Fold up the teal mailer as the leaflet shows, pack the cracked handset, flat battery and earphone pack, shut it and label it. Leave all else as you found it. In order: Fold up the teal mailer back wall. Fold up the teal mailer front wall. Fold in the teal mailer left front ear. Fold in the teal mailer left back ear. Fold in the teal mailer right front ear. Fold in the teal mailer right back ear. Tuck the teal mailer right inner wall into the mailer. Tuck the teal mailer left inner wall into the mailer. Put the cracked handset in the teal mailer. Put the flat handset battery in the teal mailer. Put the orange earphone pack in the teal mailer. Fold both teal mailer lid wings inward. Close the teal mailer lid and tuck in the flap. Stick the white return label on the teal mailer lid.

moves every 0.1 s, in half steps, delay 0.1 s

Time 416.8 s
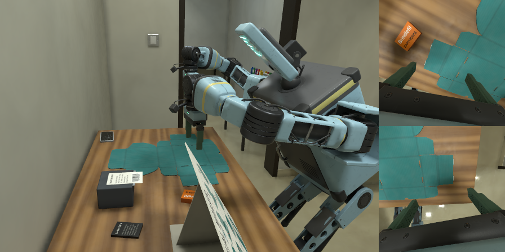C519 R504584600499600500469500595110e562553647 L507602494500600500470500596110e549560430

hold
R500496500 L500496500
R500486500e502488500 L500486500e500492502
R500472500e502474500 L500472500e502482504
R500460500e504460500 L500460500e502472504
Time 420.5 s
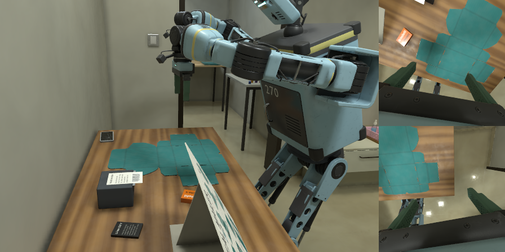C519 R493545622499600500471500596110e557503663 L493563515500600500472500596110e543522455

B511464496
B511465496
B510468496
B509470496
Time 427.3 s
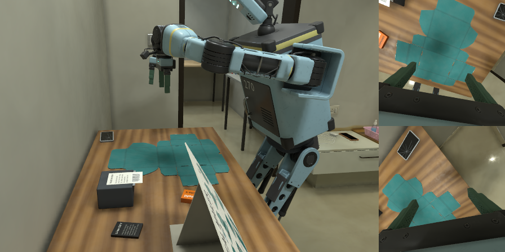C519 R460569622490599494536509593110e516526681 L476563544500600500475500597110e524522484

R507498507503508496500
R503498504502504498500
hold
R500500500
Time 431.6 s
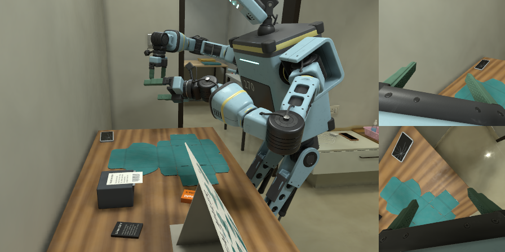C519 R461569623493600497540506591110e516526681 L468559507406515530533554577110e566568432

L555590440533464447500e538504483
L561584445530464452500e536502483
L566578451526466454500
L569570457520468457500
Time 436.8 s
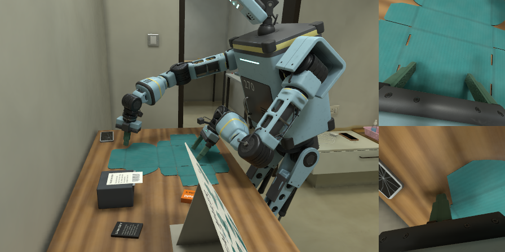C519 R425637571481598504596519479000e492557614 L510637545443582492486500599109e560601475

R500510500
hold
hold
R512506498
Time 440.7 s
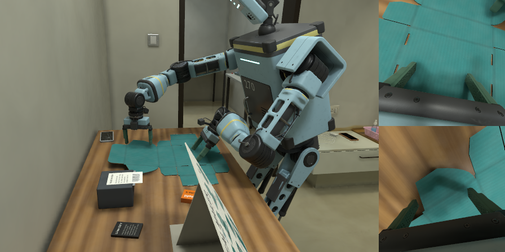C519 R442634569504600501598496481110e491556618 L510637546442581492486500599109e561602475

hold
R504512497500502500500
R508520497
R512518496
R514504496
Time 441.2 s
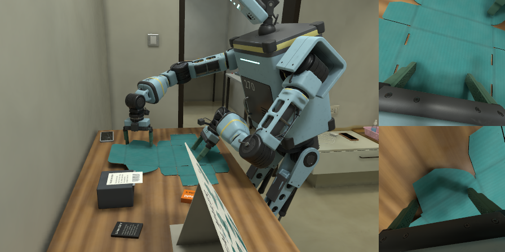C519 R443636568504600501598496480110e492557618 L510637546442581492486500599109e561602475

R516474502498498500500
R517444506498496498500
R525432507495494491500e494462543
R532432510488492483500e496468547
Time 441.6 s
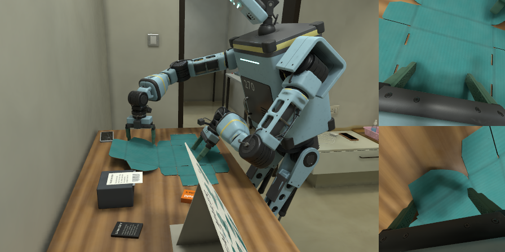C519 R446631568504600500598496482110e491554624 L510638546442581492486500599109e561602475

R538440515477486477500e504482564
R545448522466480472500e512494575
R554460527458474471500
R556472525450476472500
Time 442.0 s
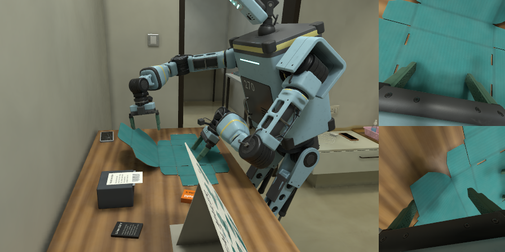C519 R455615572520596481598479497110e493549641 L510637546442581493487500599109e561602475

R548498514438494472500
R536520501430512471496
R532540496432522473500
R531550494438526476493
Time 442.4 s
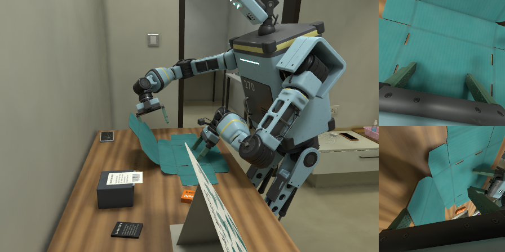C519 R464616574536572441592464513106e502563656 L510637546442581492487500599109e561602475

R533556494449524481500
R534554496462520487491e545558518
R534514496478510487500e527524519
R534468496492504483489e513494522
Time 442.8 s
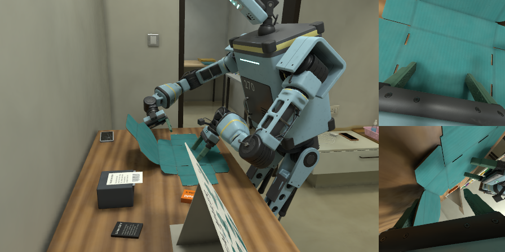C519 R470626573532546417590458511092e510574660 L510637546442581492487500599109e561602475

R542454494497502476500e510484527
R554460497499500474494
R566478497499498476500
R572488496499498480500
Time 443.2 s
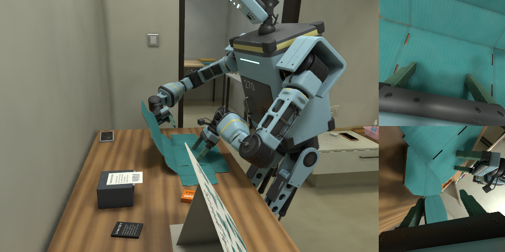C519 R478617573534537414583445509076e514570668 L510638546442581493487500599109e561602475

R580508497502496484500
R584528497
R564526499499496494500
R557534504
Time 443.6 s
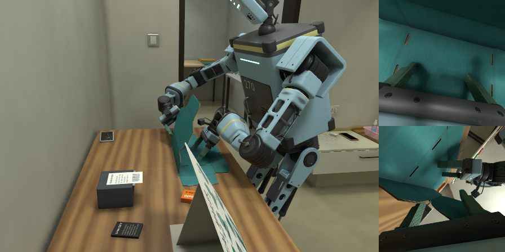C519 R491617573537535414579440509076e519570673 L510638546442581492487500599109e561602475

R538530501
R514514498
R477490495
R444476491
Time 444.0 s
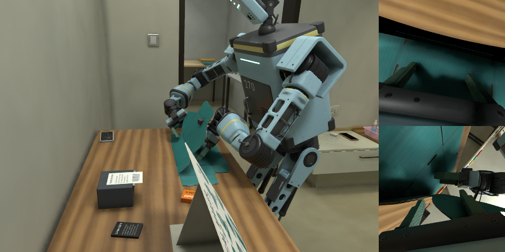C519 R498621573537535414579440510076e522572675 L510637546442581492487500599109e561602475

R424480488
R417492495e460500457
R422486539
R436470583503498504503
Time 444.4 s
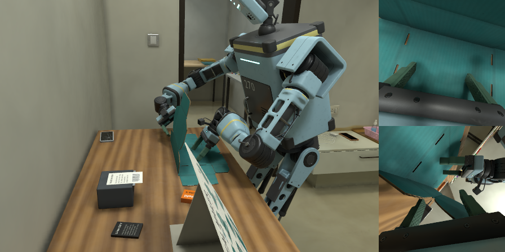C519 R482616573539534414578438511076e514571668 L510637546442581492487500599109e561602475

R459466598504490516500 L498520498
R481472583504480532508 L498514498
R512480559509466555500 L500492498499500496500
R541486537512456575509 L504466497499506494489e485486494
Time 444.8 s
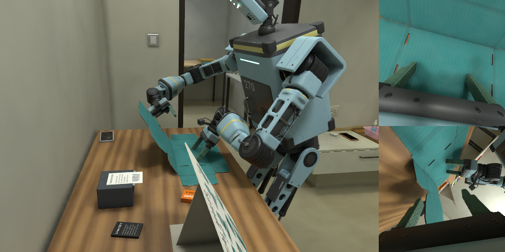C519 R475610592541544420586453518087e516563675 L510637546443582492487500599110e560602475

R559490522513448585500 L518442498497520490500e477474481
R562494512516442587506 L534442496494536485472e478470471
R551500491517436579500 L547462492489556477500e482466456
R536506467519430568503 L559484488486572470470e487462447
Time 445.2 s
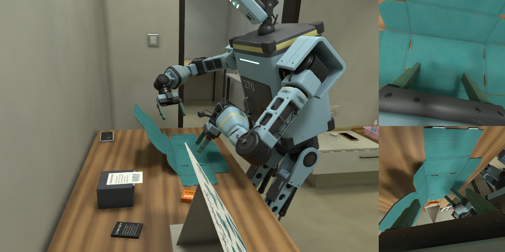C519 R486608596532572439588500547102e521555683 L514628545448585498502503600084e557597471

R518512439526424557500 L565496487485578466500e487460449
R506516421531422548503 L567498487485580466471e484458458
R501520413532422542500 L569498489485582466500e480460468
R498524411532424540500e418510366 L569500489485582466471
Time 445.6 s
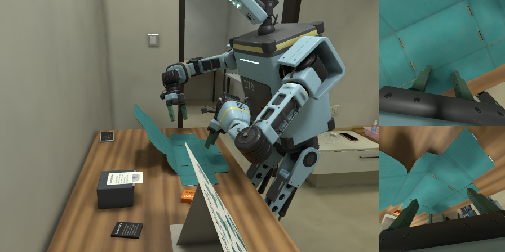C519 R491610582519595474536518591108e505558664 L529625542475596512563506578034e552587459

R501538413529434534500e436510367 L567502489485582464500
R503554417522448527500e460520378 L565508489485578466481
R508582424512470517500e483538399 L555528491488564471500
R509596434505486507500e497548420 L541546492491548479500
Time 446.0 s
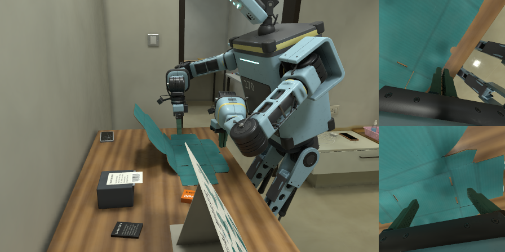C519 R491620563502600499490502599108e495562638 L544626540506600507595492529000e548582460

R507564461 L522534497496528488500
R504522487
R500502500 L500502500
hold
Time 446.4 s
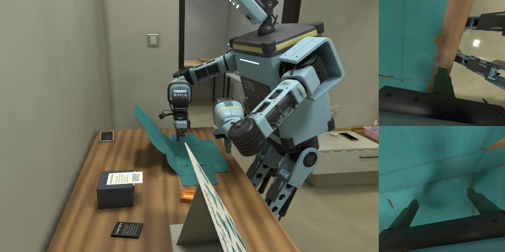C519 R492631556500600500486500599108e496566632 L548632539514599502598486513000e548582460

hold
hold
R502500500
R504500499
hold
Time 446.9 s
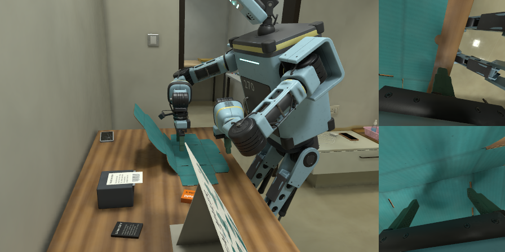C519 R492631556500600500486500599108e496566632 L547632539514599502598486513000e548583460

hold
hold
R502518500 L502516500498500500500
R502534500500500502500 L502534500
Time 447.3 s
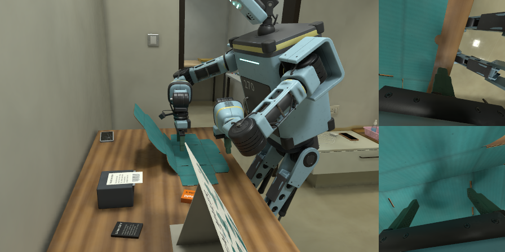C519 R492632556500600500486500599108e496567632 L548633539514599502598486513000e548583461

R504542499 L502540500
R502536498 L504536499
R502524498 L502522500
hold
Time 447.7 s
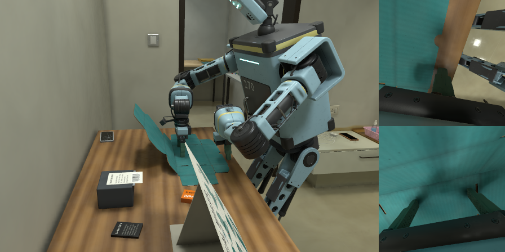C519 R493638556499600500486500599108e497570631 L548639539513599502598486513000e550585461

hold
L486504498
L473502496
L473502496
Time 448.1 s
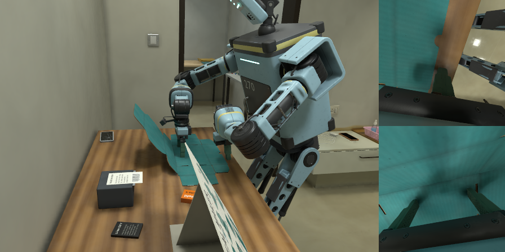C519 R493638556499600500486499599108e497570631 L547639539514599502598486513000e550585461

L486502498
hold
hold
L490490497
L488478498
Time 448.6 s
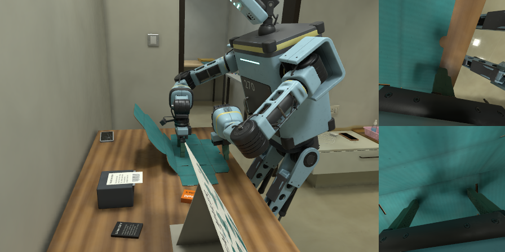C519 R493638556499600500487499599108e497570631 L546639538515599502598485513000e549585461

L486466500
L484460500
L476456499503500504500
L466454499505500507500
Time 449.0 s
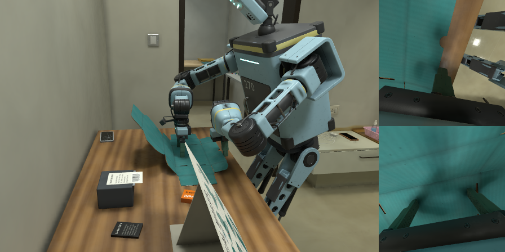C519 R493638556499600500487499599108e497570631 L544633538515599501598485513000e547581460

R504514501500500498500 L453456496512498513500
L443460494519498518500
L445478483525498519500
R504510501 L446496473527498519500
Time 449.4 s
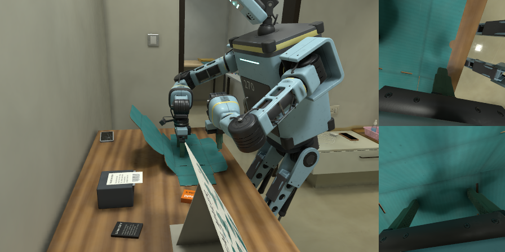C519 R492638556499600500487499599108e497570631 L534624537505599512599493513000e549577453

L446510471526498515500
L444520475523500509500
L447528483515500504500
L452532490
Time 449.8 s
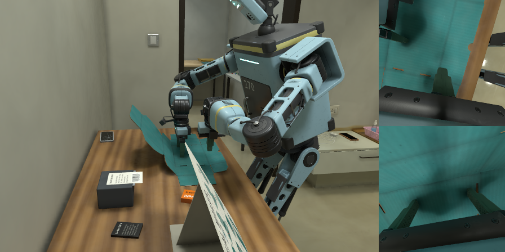C519 R492638556499600500487499599108e497570631 L522627531497596529599499513000e557577444

L471522496
hold
hold
hold
